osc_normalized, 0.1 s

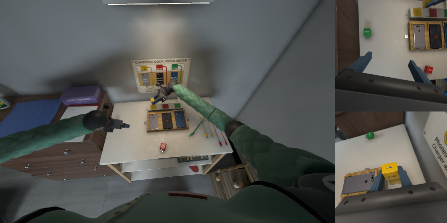R 838 35 907, -1 76 -65, 100 1 -1, 38. L 566 240 1002, 46 -12 -88, -26 -96 0, 102. Base. Head -6 50. Camera 139 -6 1611, 63 -7 -77, -10 -99 0

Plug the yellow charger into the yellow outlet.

[0.004, 0.011, -0.053, -0.003, -0.001, -0.004, 0.50, 0.000, 0.000, 0.000, 0.000, 0.000, 0.000, -0.85, 0.000, 0.000, 0.000, 0.000, 0.000]
